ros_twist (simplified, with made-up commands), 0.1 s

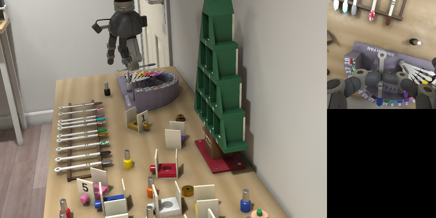R 734 22 112, -1 0 -100, 33 94 0, 1, tips 0 -14 158, 30 106 170, 0 10 160, -30 106 170. Camera -6 -944 513, 61 68 -41, 72 -69 -6

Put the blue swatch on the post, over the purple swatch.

twist: {linear: {x: 0.174, y: 0.114, z: -0.016}, angular: {x: -0.02, y: 0.01, z: 0.10}}
gripper: {position: 0.000}
thumb: {thumb_x: 0.000, thumb_y: 0.000, thumb_z: 0.000}
index: {index_x: 0.000, index_y: 0.000, index_z: 0.000}
middle: {middle_x: 0.000, middle_y: 0.000, middle_z: 0.000}
ring: {ring_x: 0.000, ring_y: 0.000, ring_z: 0.000}
